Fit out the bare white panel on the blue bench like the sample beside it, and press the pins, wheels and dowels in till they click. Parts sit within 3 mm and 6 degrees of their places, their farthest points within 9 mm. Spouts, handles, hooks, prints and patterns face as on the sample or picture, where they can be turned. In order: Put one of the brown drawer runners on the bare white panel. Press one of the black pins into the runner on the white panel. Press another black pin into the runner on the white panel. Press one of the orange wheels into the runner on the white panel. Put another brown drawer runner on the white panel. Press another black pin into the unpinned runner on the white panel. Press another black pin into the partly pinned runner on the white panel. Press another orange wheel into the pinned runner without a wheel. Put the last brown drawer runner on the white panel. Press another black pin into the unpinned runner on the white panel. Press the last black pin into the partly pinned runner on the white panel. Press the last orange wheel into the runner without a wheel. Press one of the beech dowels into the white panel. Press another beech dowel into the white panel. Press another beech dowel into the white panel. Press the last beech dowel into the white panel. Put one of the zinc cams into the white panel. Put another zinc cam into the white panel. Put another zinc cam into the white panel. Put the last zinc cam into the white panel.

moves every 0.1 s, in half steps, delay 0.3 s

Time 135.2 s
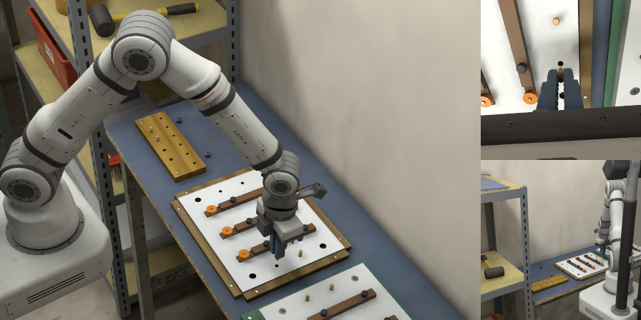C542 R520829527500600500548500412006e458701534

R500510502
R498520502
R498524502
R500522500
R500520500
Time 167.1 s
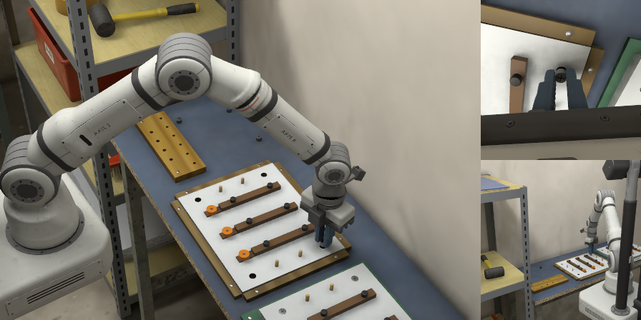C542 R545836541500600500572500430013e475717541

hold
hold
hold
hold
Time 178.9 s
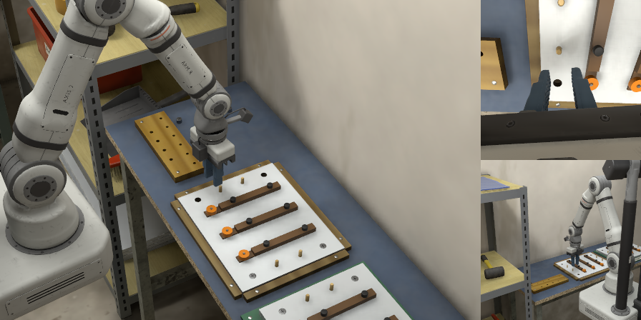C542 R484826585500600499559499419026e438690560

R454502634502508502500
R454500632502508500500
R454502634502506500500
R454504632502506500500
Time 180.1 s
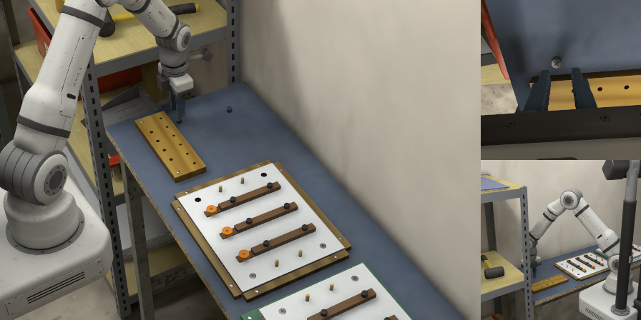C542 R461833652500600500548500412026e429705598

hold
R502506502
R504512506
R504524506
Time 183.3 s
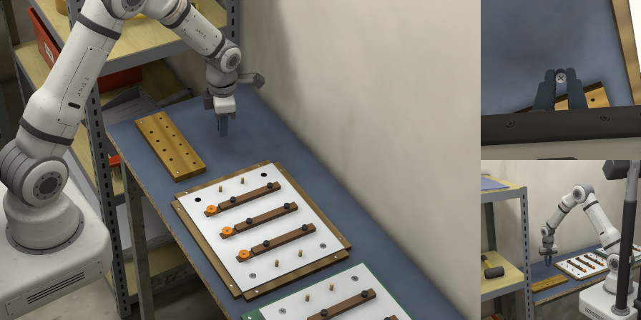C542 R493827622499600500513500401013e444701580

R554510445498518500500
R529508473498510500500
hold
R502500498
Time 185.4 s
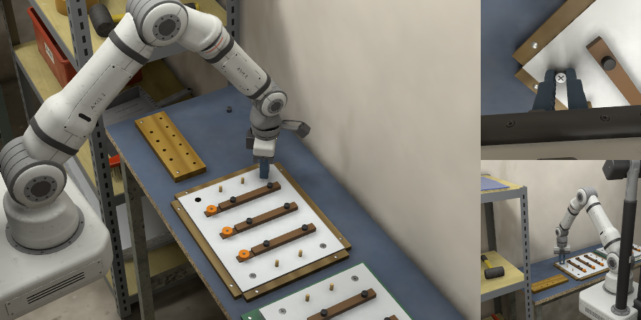C542 R515838598499600500487500401013e460709572

hold
hold
hold
R500492500
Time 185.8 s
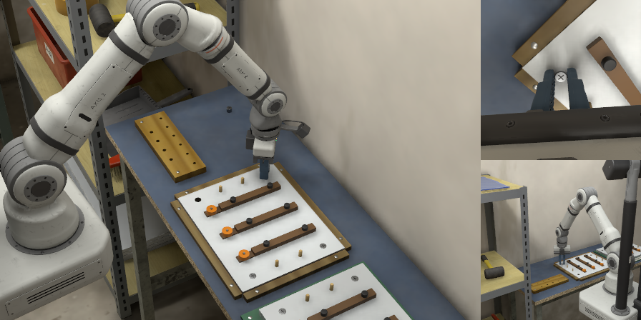C542 R515838598500600500487500401020e460709572

R500480500
R496460508
R491444520500494500500
R482444551500486500500
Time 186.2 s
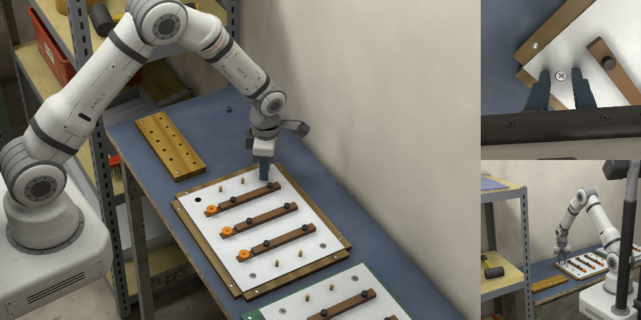C542 R515837598500600500487500401026e460709572

R472464583500476502500
R463486612500470502500
R458498624500466500500
R454498628502464500500
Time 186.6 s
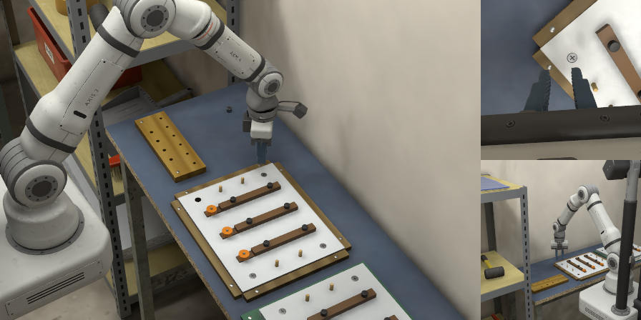C542 R513827605500600500493500400026e455705572

R454498630502464500500
R456502630500464500500
R456506630500464500500
R458514622502466500500
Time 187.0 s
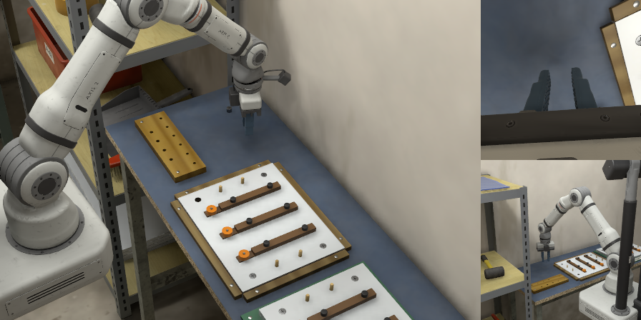C542 R505826630500600500517500401026e450707584

R463526606502470500500
R474532577502478500500
R484530545500488502500
R493518518
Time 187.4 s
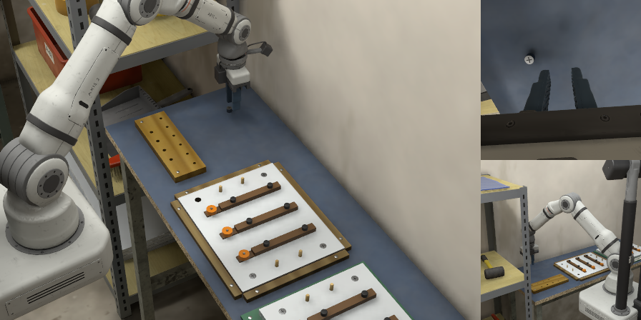C542 R496828656500600500541500409026e446714597

R498506504502498500500
hold
hold
R500500500
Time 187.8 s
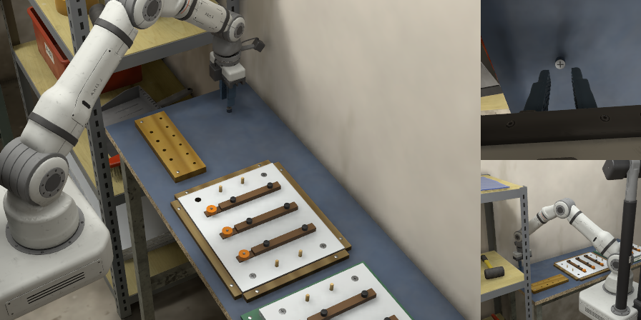C542 R493833664500600500548500412026e446721605

hold
R502506502
R506512504
R508524502
R504530502
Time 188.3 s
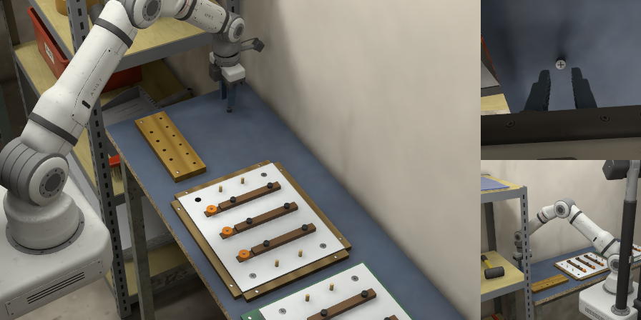C542 R493833664500600500548500412026e446721605

R502528500
R500520500
hold
R500502500
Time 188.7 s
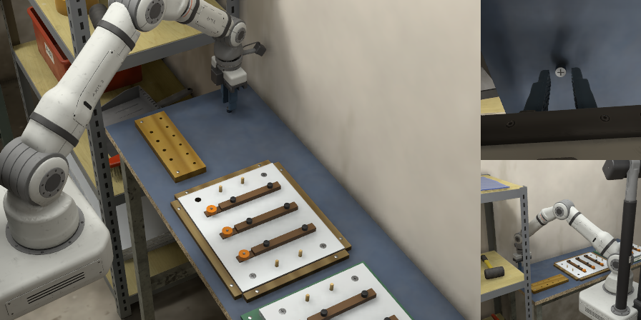C542 R494838665500600500548500412026e447724606

hold
R500500500500500500474
hold
hold
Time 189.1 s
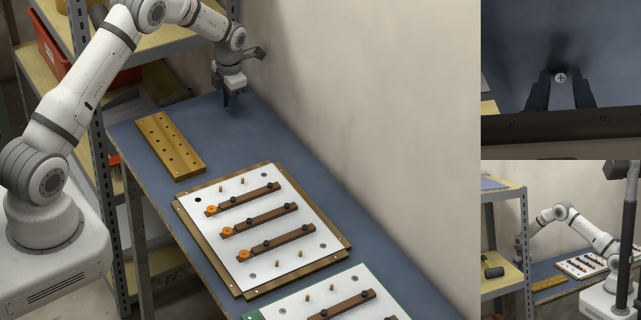C542 R494840665500600500548500412026e448725607

hold
hold
hold
hold
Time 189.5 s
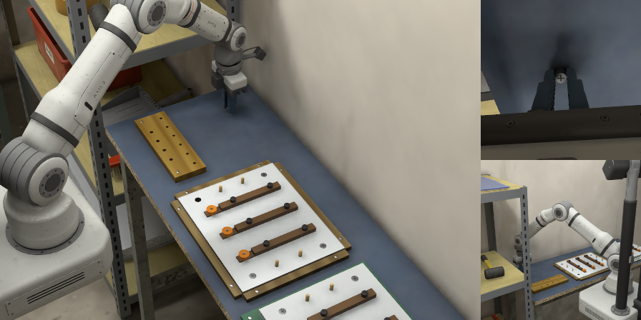C542 R494840665500600500548500412013e448726607

hold
R500482500
R498464496
R495440480
R490434458
R484446421
R477472389498498500500
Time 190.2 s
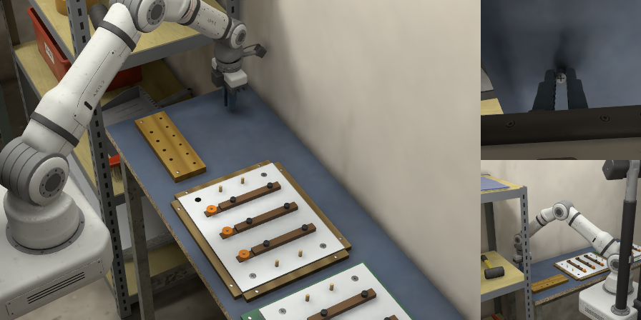C542 R494837665500600500548500412013e447724606

R474490367
R472498361498498500500
R471500357500498502500
R471500357
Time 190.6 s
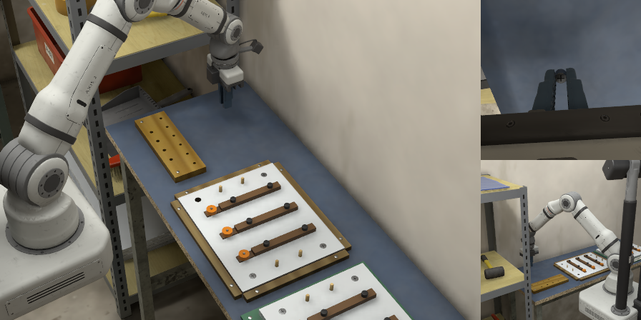C542 R491827651500600501549500413013e443710596

R471498357498498500500
R469500359498496500500
R469500359498496500500
R472502361
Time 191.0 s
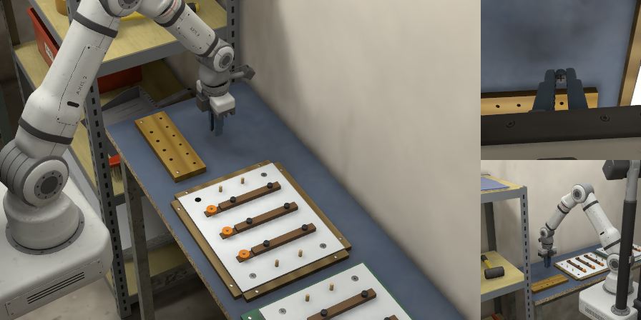C542 R486827622500600501550501413013e440699581

R474504373498498500500
R479508393
R487508431498498500500
R494508464
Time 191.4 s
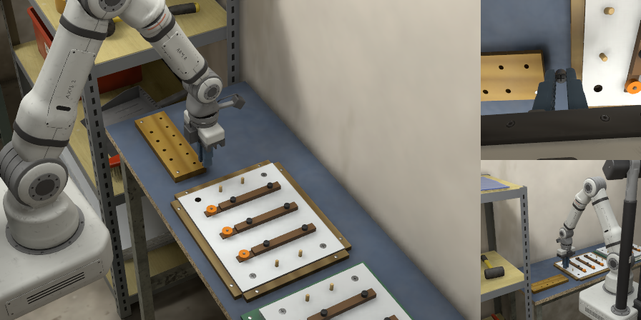C542 R479827594500600501552501414013e436691566

R499504488
R500502496500500500500
hold
hold
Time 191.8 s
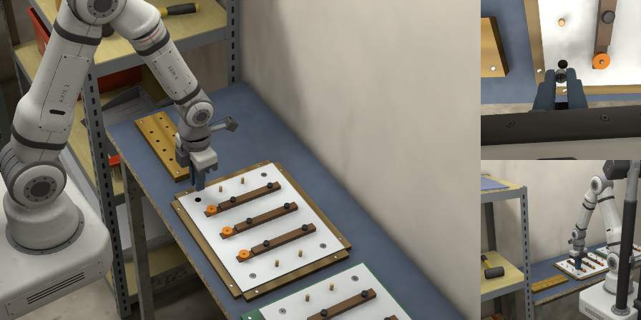C542 R476829578500600500553500415013e435689559

hold
R502508502
R502516502
R500520502
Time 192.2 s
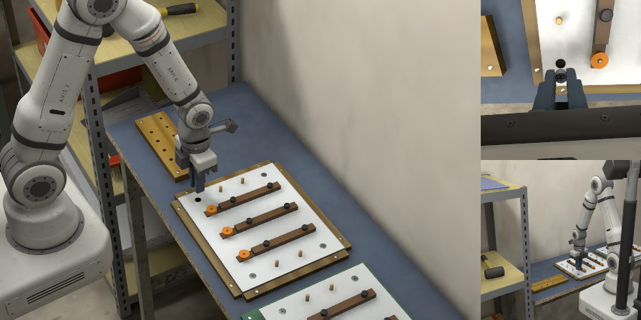C542 R476829578500600500553500415013e435689559

R500520500
R498522500
R500524500
R500520500
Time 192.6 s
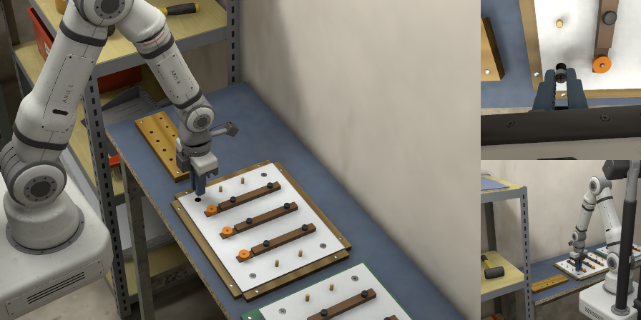C542 R476832578500600500553500415013e438690560

R500516498
R500512500
R500512500
hold
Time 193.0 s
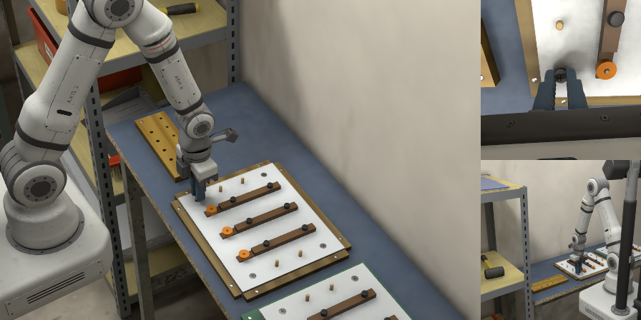C542 R476836578500600500553500415013e442692562

hold
hold
hold
R500500500500500500513
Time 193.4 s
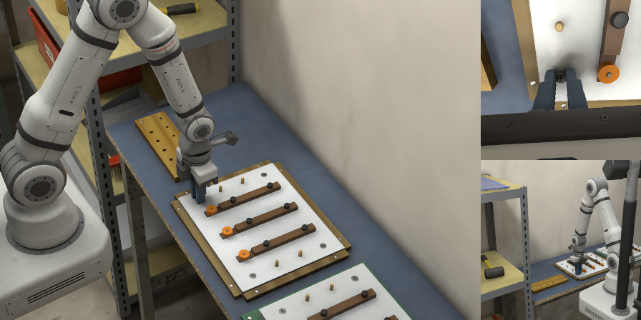C542 R476838578500600500553500415013e444694563

hold
hold
hold
hold
hold
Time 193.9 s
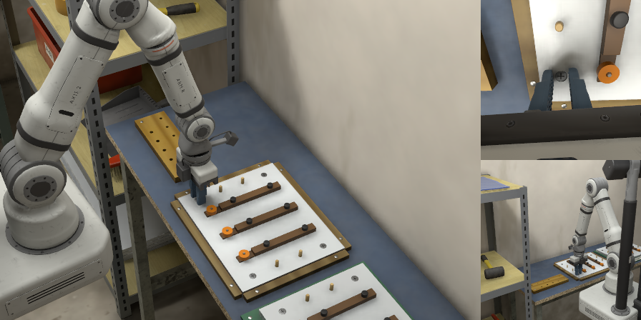C542 R476838578500600500553500415023e444694563

R500492500
R500480500
R504454494
R509424484
R522398465500502500540
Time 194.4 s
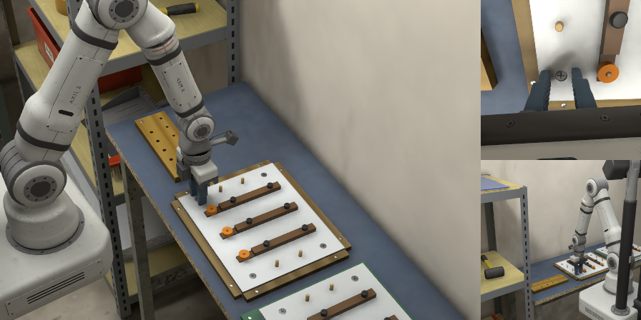C542 R476837578500600500553500415026e443694563

R534386446500504500540
R545382432500504500540
R549382426500504500540
R549382426498504500540
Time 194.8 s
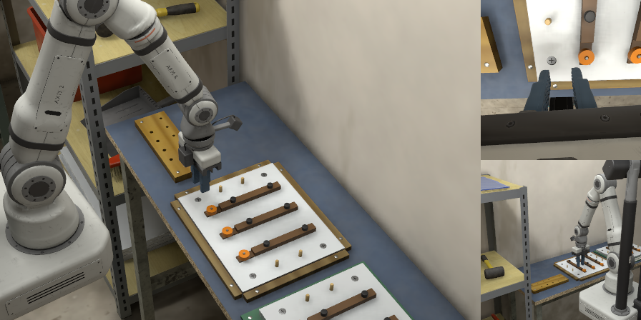C542 R479821573500600500552500415029e432687556

R547386428498504500540
R539402438498504500540
R530430455500504500540
R517460473
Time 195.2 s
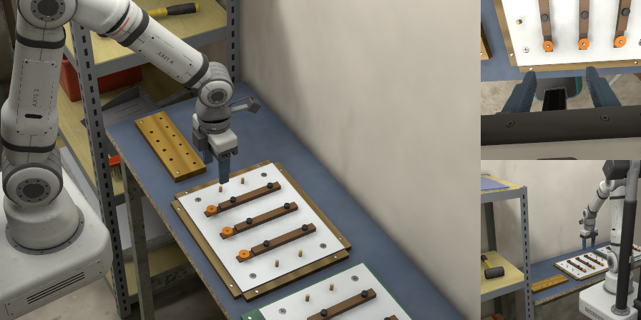C542 R488797559500600500549500413065e418681545

R508484490
hold
hold
hold
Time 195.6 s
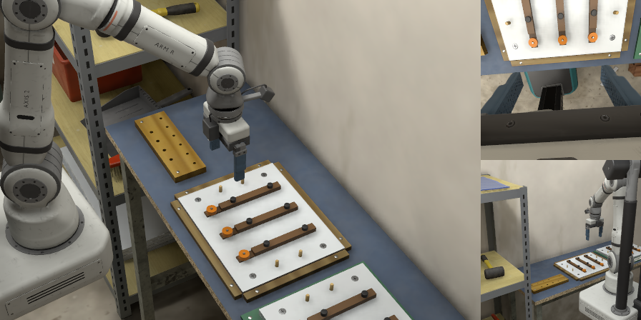C542 R493784550500600501548500412101e413680542

hold
hold
hold
hold
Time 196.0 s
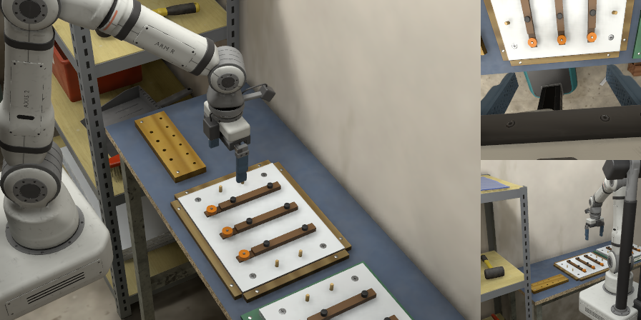C542 R493784550500600500548500412109e412680542

hold
hold
hold
hold
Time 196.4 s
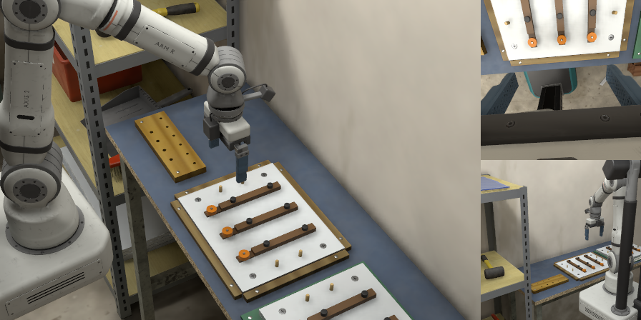C542 R493784550500600500548500412109e412680542

done
